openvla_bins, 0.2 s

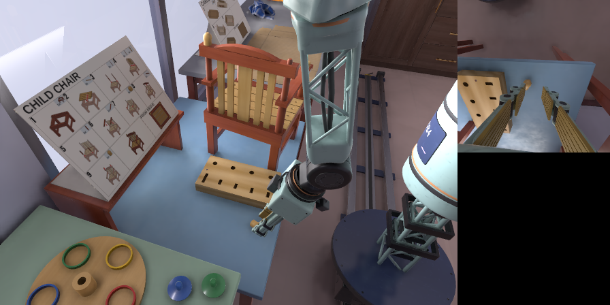R 101 204 836, -29 55 79, -43 66 -62, 44. Base. Camera 819, 0 -72 -70

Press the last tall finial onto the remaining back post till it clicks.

133 132 128 139 127 154 63 128 128 128
